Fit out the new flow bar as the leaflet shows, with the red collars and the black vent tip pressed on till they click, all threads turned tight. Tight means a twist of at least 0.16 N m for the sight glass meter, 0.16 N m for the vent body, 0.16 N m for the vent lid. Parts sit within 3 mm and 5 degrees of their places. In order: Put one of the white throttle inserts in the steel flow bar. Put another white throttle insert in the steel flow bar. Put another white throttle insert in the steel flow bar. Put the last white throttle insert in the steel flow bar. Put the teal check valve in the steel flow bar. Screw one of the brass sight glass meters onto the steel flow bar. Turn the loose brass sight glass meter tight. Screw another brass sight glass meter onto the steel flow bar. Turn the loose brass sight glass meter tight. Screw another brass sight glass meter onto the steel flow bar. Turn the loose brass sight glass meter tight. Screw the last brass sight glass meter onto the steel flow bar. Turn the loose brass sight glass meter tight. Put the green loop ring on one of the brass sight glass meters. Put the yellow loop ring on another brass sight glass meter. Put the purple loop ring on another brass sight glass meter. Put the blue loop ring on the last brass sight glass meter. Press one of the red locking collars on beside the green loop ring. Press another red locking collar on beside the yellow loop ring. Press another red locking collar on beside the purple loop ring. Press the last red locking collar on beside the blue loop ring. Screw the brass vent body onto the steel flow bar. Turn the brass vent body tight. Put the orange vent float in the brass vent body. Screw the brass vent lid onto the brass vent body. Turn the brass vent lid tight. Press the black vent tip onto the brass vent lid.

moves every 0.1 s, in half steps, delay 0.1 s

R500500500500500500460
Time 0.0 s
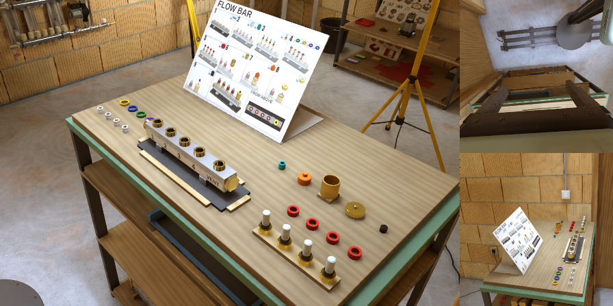C536 R408583388500600500433500575110e329524433

R505506518500500500460
R513516544500500500460
R523528573500500500460
R527536593500500500464
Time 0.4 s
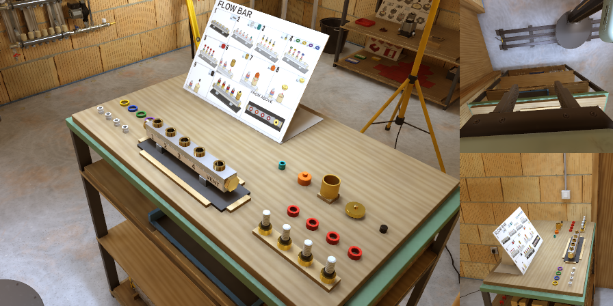C536 R410585395500600500433500575053e329523434

R529540604
R531540607
R531540605
R529542604
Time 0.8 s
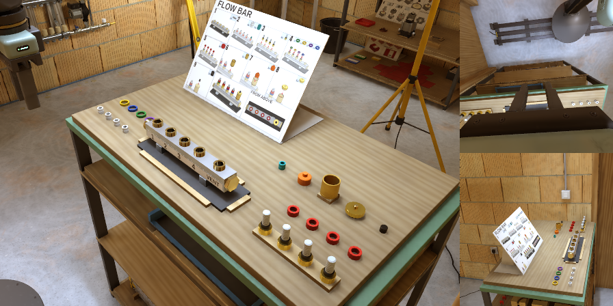C536 R416594417500600500433500575032e329523439

R529544604
R529542604
R531544605500498500500
R531544605
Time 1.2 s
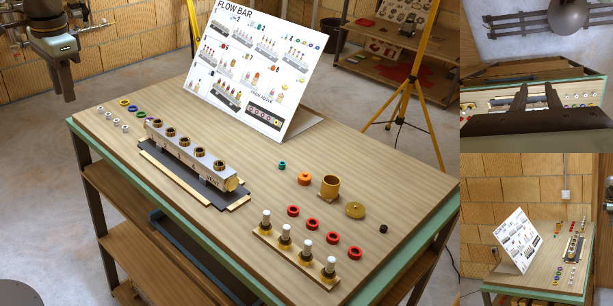C536 R423603440500600500433500574032e334524442

R530546602e544516506
R530546602
R530546602
R530548602
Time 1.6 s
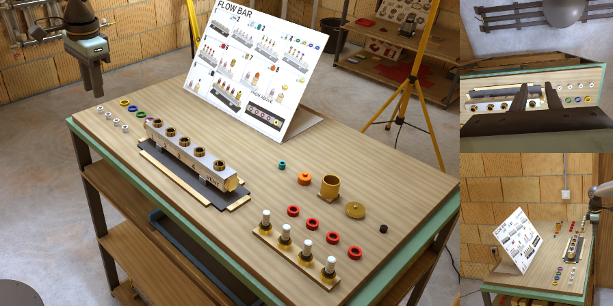C536 R429614463499600500433500574032e344527444

R529552600
R528554595
R523552579
R514546553
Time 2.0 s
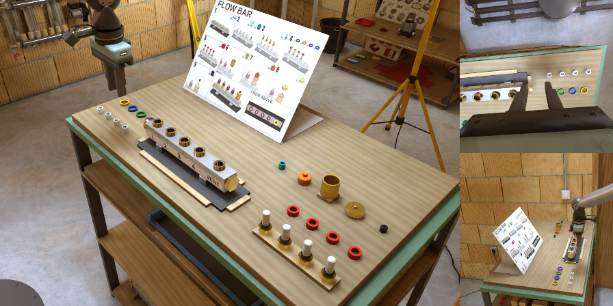C536 R436625484499600499433500574032e357534450

R508530528
R503512509
hold
hold
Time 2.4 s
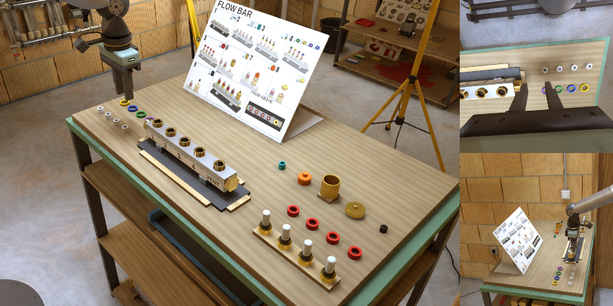C536 R437631490500600500433500574032e362537453

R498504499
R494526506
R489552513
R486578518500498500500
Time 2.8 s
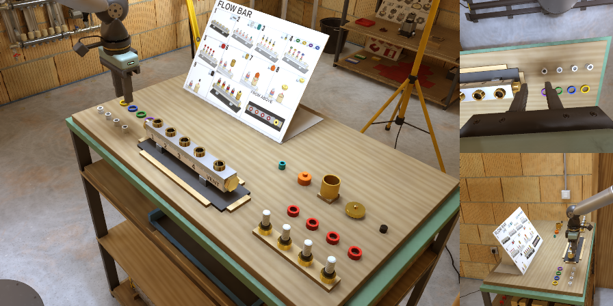C536 R436634491500600500433500574032e363538454

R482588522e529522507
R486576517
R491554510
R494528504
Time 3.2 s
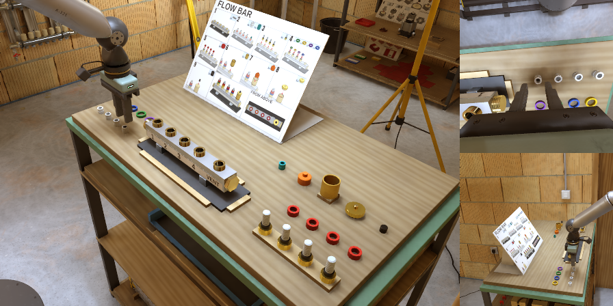C536 R433651494500600500432500573032e368542456

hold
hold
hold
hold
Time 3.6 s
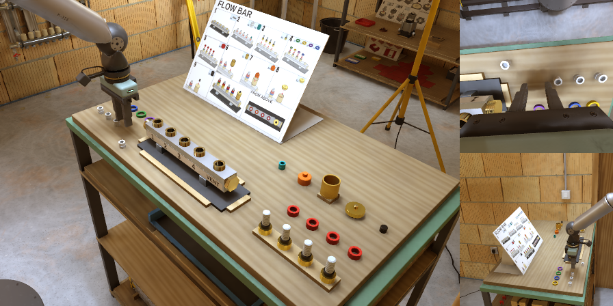C536 R433654495500600500432500573032e370543456

R503496463
R506494428
R506498422
R505506441
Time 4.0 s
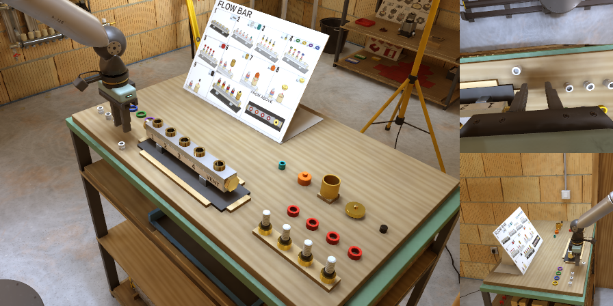C536 R434653485500600500432500574032e368542453

R503506465
hold
hold
hold
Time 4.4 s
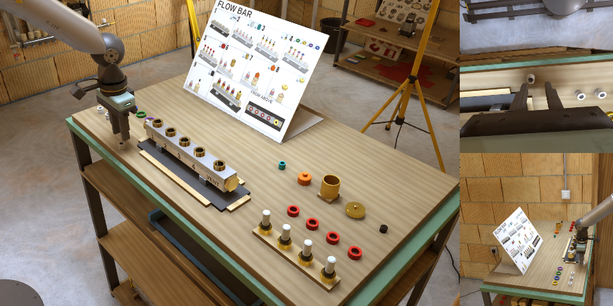C536 R434654479500600500432500573032e368541449

R501500485
R502500475
R502500482
hold
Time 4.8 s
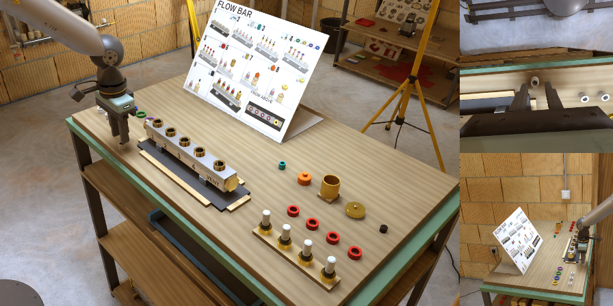C536 R434654475500600500432500574032e367541447

R500500500
hold
R501502498
R501512498
R501520498
R500522500
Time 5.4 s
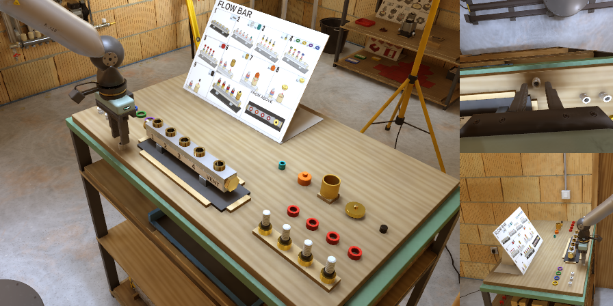C536 R435655475500600500432500573032e368542447

R500516500
R500508500
hold
hold
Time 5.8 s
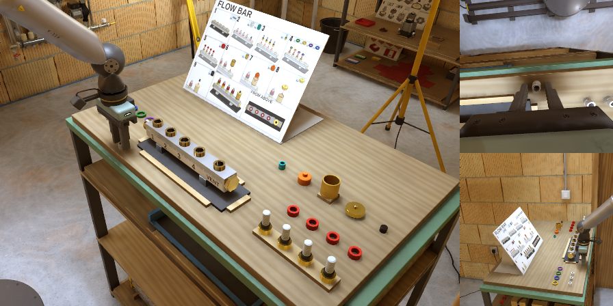C536 R435658475500600500432500573032e369543447

R500500500500500500468
hold
hold
hold
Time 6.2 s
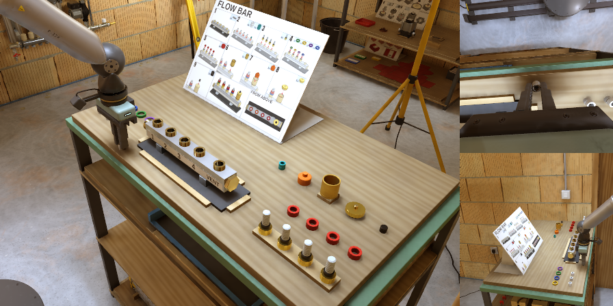C536 R434658475500600500432500573015e369543447

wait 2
R502464501
R506424500
R523398501
R546394507e489492494
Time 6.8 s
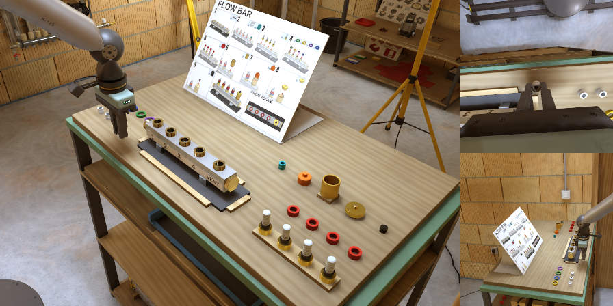C536 R436647475500600500432500573015e366540447

R579420511
R599456511
R589500512
R561526507
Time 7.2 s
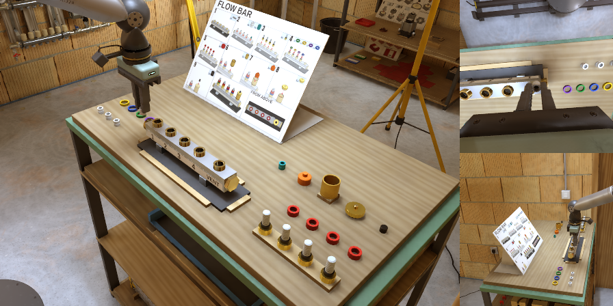C536 R453633477499600500432500574015e370544448

R530524504501500498500
hold
hold
hold
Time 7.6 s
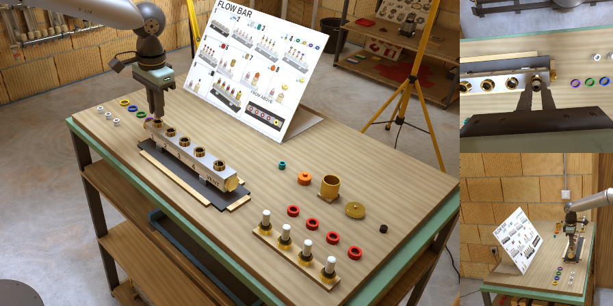C536 R459636478500600500432500573015e377551449

R500502500
R499504502
R499508502
R500510500
R500508500
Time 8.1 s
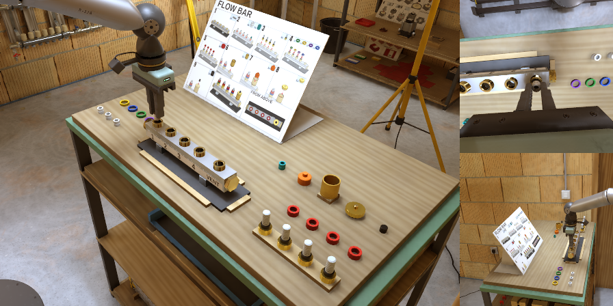C536 R459637478500600500432500573015e377551449

R500510500
R500512500
R500512500
R500510500
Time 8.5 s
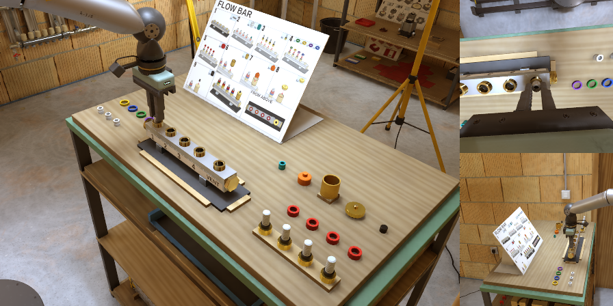C536 R459639478500600500432500573015e378551449

R500508500
R500506500
hold
hold
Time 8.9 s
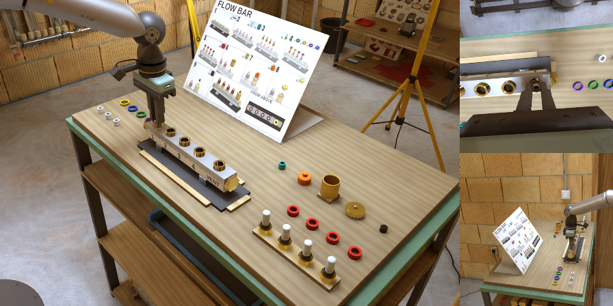C536 R459641478500600500432500573015e378552449

R500500500500500500510
hold
R500498500
R492486506
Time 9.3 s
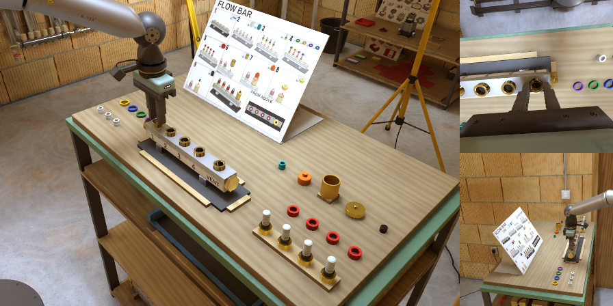C536 R459641478500600500432500573025e378552449

R481470513
R456474532
R430494553500500500507
R413516567
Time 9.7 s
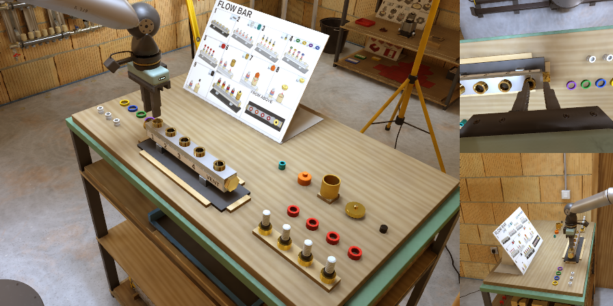C536 R454637481500600500432500573025e374548450

R410532570
R413546567
R417554561e484490522
R437554545
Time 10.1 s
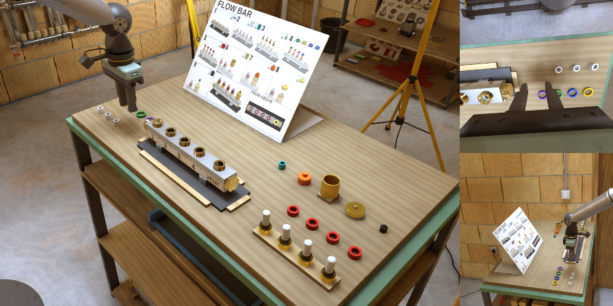C536 R435644496500600500432500573032e366540457

R464548528
R484532512
R495512503
hold
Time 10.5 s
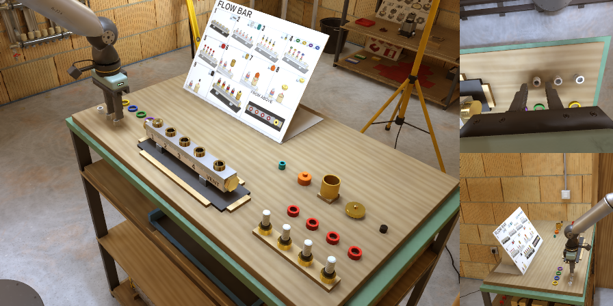C536 R425654503500600500432500573032e366541460

hold
R501512503
R501522503
R502522501
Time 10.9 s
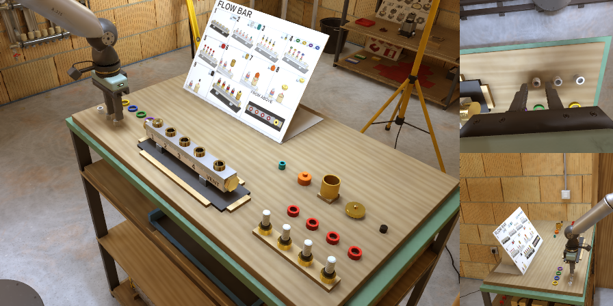C536 R425655503500600500432500573032e367542460

R501516498
hold
R500504500
R500500500500500500468
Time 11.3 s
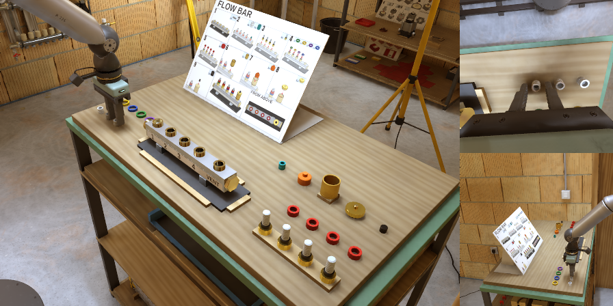C536 R425658503500600500432500573032e369543461

R500500500
hold
hold
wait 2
R506470494
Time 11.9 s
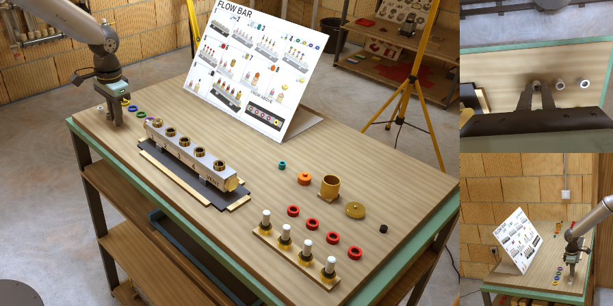C536 R425658503500600500432500573016e369543461

R518438485
R540424467
R562426451
R577436439
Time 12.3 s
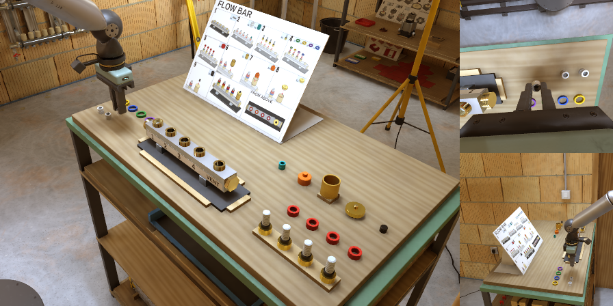C536 R432645498500600500432500573016e366540458

R583448432
R589462428
R590472424e541540469
R590484424e550550470
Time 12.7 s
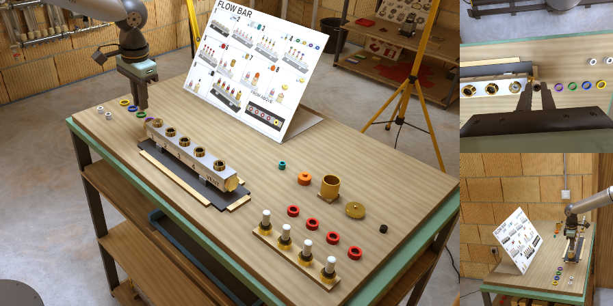C536 R450635483500600500432500573016e370544452

R589496428
R568514446
R543524465
R519518485
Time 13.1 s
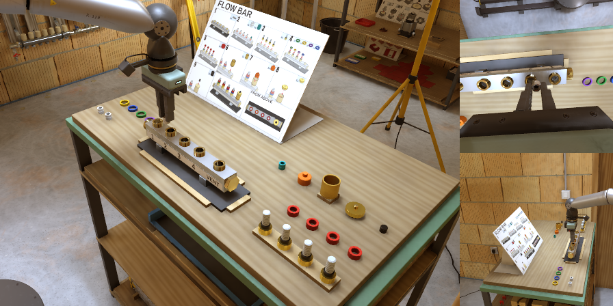C536 R467635469499600500432499573016e381555447

hold
hold
hold
R500500500
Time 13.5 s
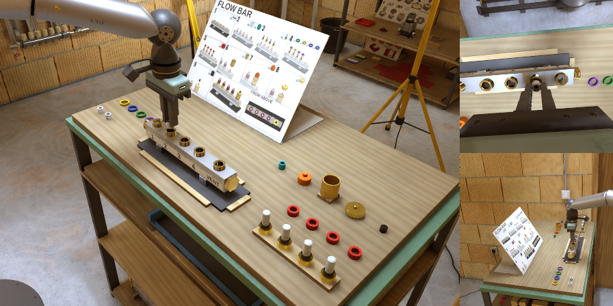C536 R468637468500600500432500573016e383558446

R500502500
R500504500
R500506500
R500508500
R500510500
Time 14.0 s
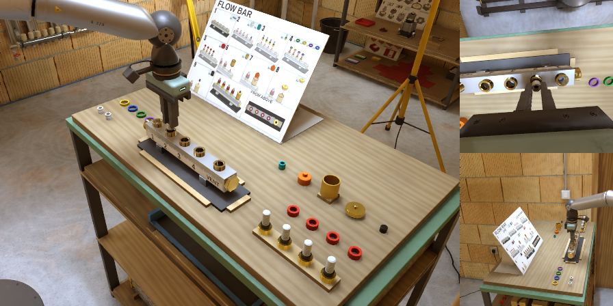C536 R468638468500600500432500573016e383558446

R500512500
R500512500
R500512500
R498510499
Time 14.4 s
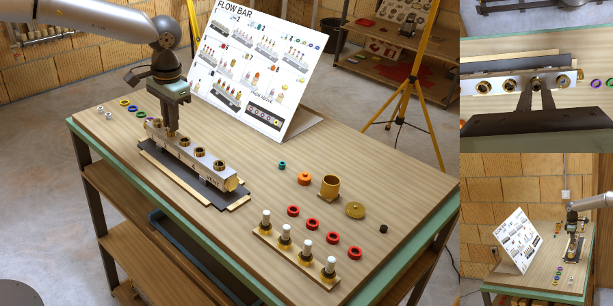C536 R468640468500600500432500573016e383559446

hold
R500500500
hold
hold
R500500500500500500510
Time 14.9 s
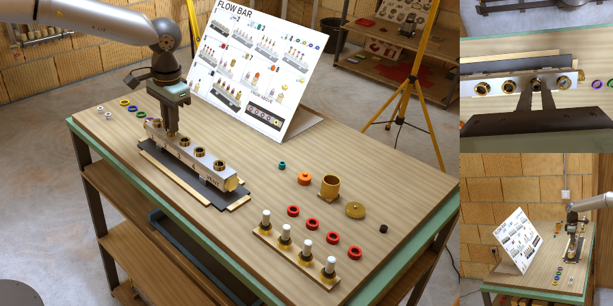C536 R468641468500600500432500573016e383559446

hold
hold
hold
R497492503
R488474511
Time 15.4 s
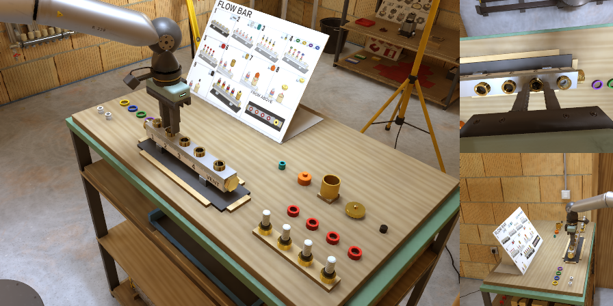C536 R468641468500600500432500573026e383559446

R470464526
R445472547
R425488564500500500506
R415502573
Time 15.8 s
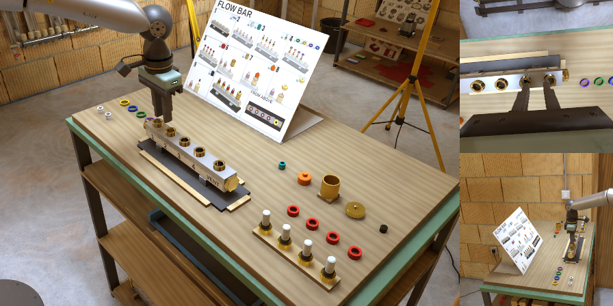C536 R461635474500600500432500573026e378552448

R413514575
R413522573e464466520
R416528572
R416532572
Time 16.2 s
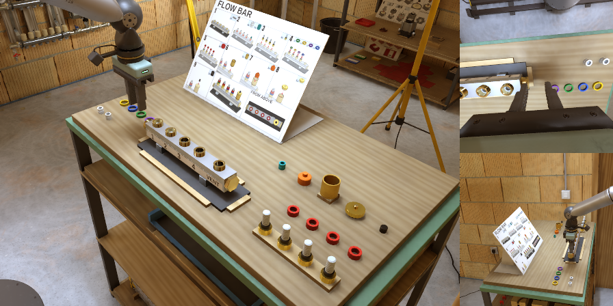C536 R443638490500600500432500573032e368542453

R418538572
R422544567
R433548556
R454544540
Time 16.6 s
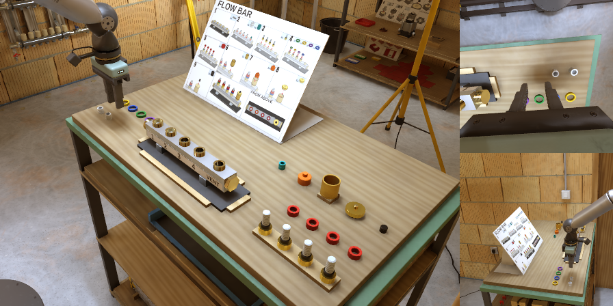C536 R425646505500600500432500573032e363538460

R474536523
R489518509
hold
R500500500
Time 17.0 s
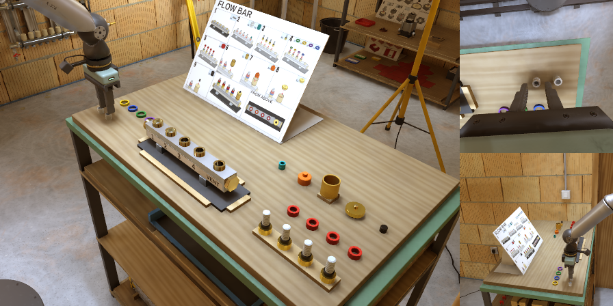C536 R418654511500600500432500573032e364539464

hold
hold
R501510498
R501522498
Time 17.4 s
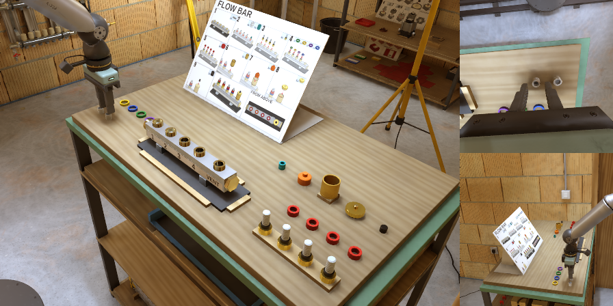C536 R418654512500600500432500573032e364539464

R500522500
R500516500
R500508500
hold
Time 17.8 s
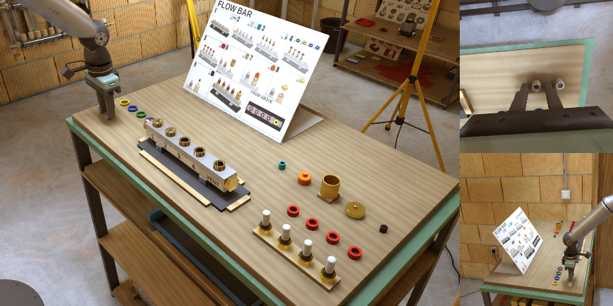C536 R418658511500600500432500573032e366541465

hold
R500500500500500500468
hold
hold
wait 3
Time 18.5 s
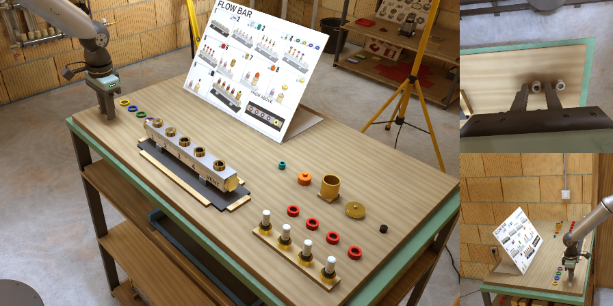C536 R418658511500600500432500573017e366541465

hold
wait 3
R509472492
R520444483
R541432463
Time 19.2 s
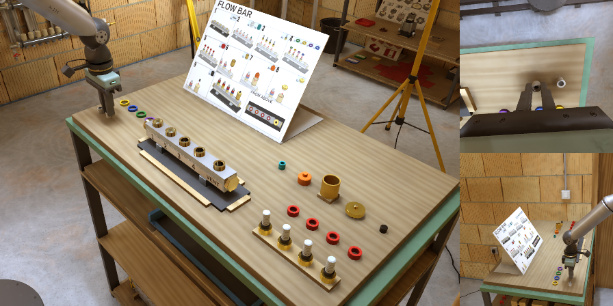C536 R419654510500600500432500573016e365540464

R562436444e500496460
R575444432
R578454427
R582464428
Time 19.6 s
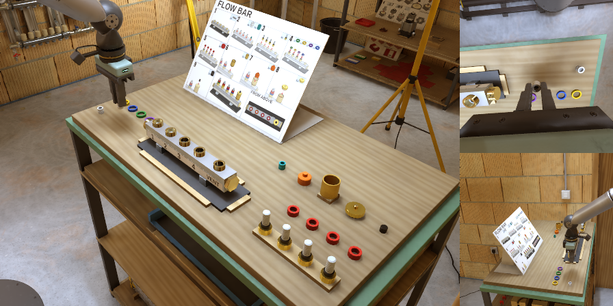C536 R433641498500600500432500573016e364539457

R585472425
R586478423
R586480423
R585486425
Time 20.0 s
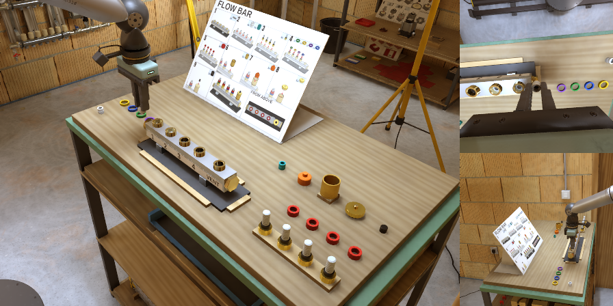C536 R451635481500600500432500573016e371544451

R586490423
R586498423
R580506427
R562518446
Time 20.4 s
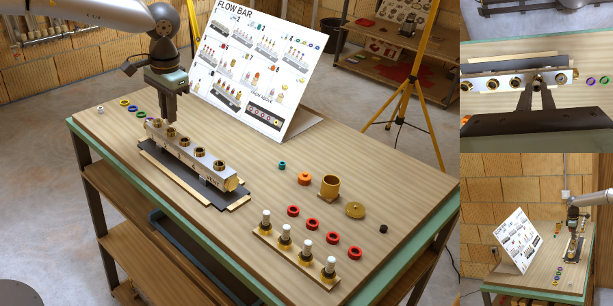C536 R470633464500600500432499573016e381556446

R540524467
R519516485
hold
hold
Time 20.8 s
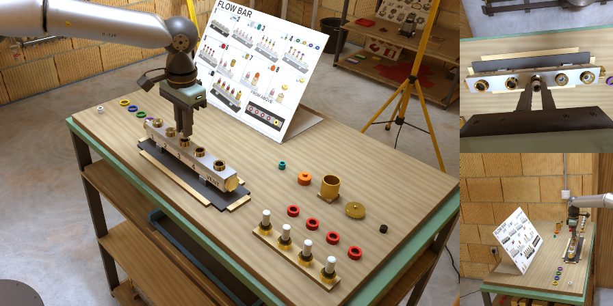C536 R477637457500600500432500573016e388567445

hold
hold
R500502500
R500504500
R500508500
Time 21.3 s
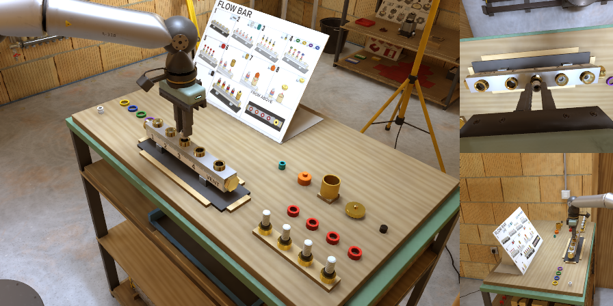C536 R477637458500600500432500573016e388567445

R500510500e502506492
R500510500
R500510500
R500510500
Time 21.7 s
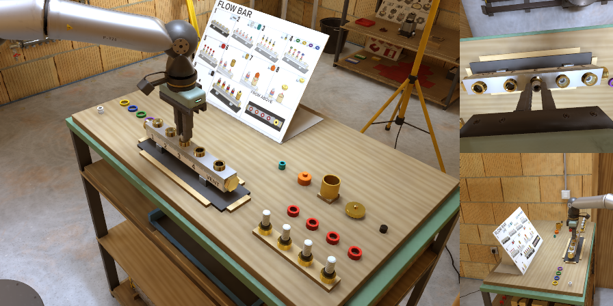C536 R477639458500600500432500573016e389568444

R500512500
R500510500
hold
hold
